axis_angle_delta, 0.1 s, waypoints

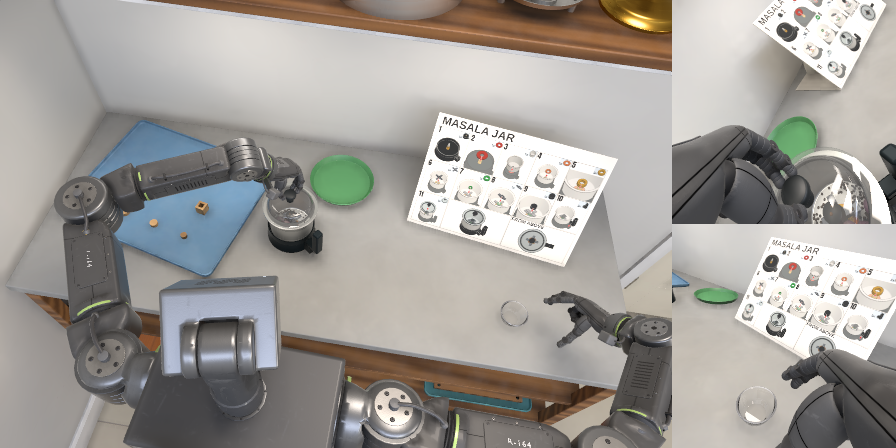R 384 -565 124, -9 49 -87, 99 17 0, 81, tips 13 -9 103, 20 88 105, 5 88 105, -8 34 55, -18 33 50. L 567 60 172, -1 -3 -100, -82 57 -1, 23, tips 12 -20 105, 21 -57 106, 5 -55 104, -8 -36 47, -18 -35 43. Base. Camera -95 -127 1082, 55 6 -83, 18 -98 5

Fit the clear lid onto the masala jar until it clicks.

right position: 0.0 0.0 0.0; gripper: 8.0; thumb: 0.0 0.0 0.0; index: 0.0 0.0 0.0; middle: 0.0 0.0 0.0; ring: 0.0 0.0 0.0; little: 0.0 0.0 -0.1
left position: -0.1 0.0 -0.6; rotation: -0.88 0.46 -0.09 0.1; gripper: 0.8; thumb: 0.1 -1.4 -0.4; index: -0.2 1.0 -0.2; middle: 0.0 0.5 -0.2; ring: 0.0 0.1 0.1; little: 0.1 0.1 0.1
base: 0.0 0.0 0.0
